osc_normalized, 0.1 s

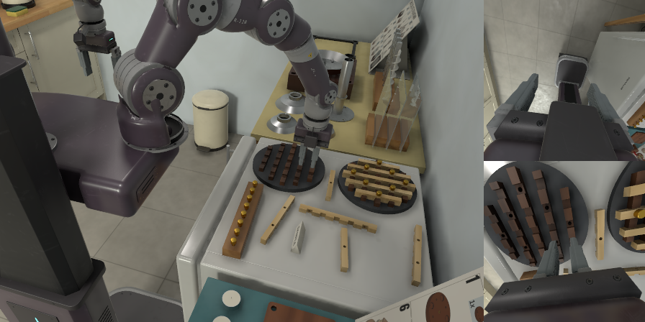R 371 -485 65, 0 1 -100, -3 -100 -1, 24. L 387 147 231, 0 0 -100, 0 -100 0, 94. Base. Camera -475 -504 704, 76 19 -62, 27 -96 3

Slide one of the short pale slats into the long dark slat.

[-0.028, -0.116, -0.016, 0.000, 0.000, 0.000, 0.50, 0.000, 0.000, 0.000, 0.000, 0.000, 0.000, -1.00, 0.000, 0.000, 0.000]
